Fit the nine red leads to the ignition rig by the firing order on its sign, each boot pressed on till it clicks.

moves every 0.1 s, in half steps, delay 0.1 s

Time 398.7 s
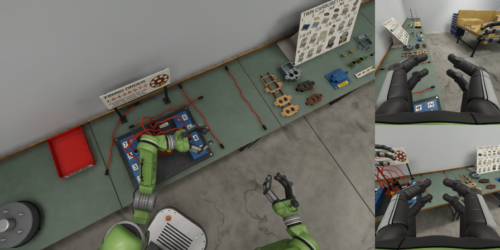C570 R601735277477526594597500523022t519481647i518519647m482519647r482481647e571774186 L532734319594526523524500403039t518528646i518472646m482472647r482528646e465775253

R497500499
hold
hold
hold
B499500503
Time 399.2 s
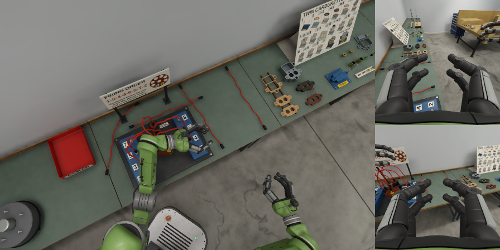C570 R600736277477526594597500523022t519481647i518519647m482519647r482481647e571774186 L531735319594526523524500403039t518528646i518472646m482472647r482528646e465775253

B498501510
B496502522
B493502533
B491503544
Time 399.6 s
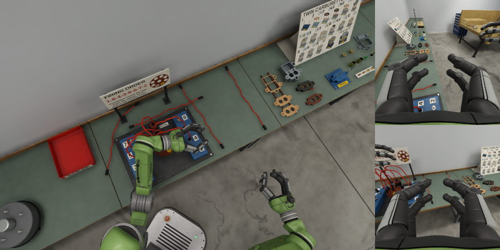C570 R595736281473526593596500528022t519481647i518519647m482519647r482481647e569774188 L524735320593526527528500404039t518528646i518472646m482472647r482528646e461775252

R495496496 B489504553
B488504560
B486504566
B485504572
